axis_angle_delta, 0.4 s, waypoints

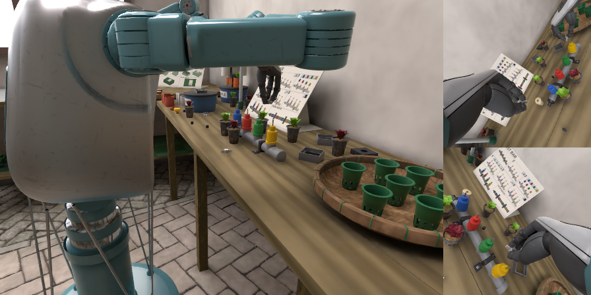R 523 -137 940, 0 1 -100, 99 13 0, 4, tips 15 35 125, 24 54 126, 7 55 125. L 564 204 1053, 0 -1 -100, -77 64 0, 4, tips 15 -36 125, 24 -53 125, 6 -58 125. Base. Camera -82 -720 1078, 56 76 -34, 81 -59 1

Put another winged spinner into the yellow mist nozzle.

right position: -0.8 -3.6 -2.2; rotation: -0.14 0.06 -0.99 4.8; gripper: 0.0; thumb: 0.1 1.0 -0.3; index: -0.2 -0.6 -0.2; middle: 0.0 -0.3 -0.2
left position: 0.0 0.0 0.0; rotation: -0.66 0.01 -0.75 0.2; gripper: 0.0; thumb: 0.0 -0.6 -0.2; index: 0.0 0.1 -0.1; middle: -0.1 0.4 -0.2
base: 0.0 0.0 0.0
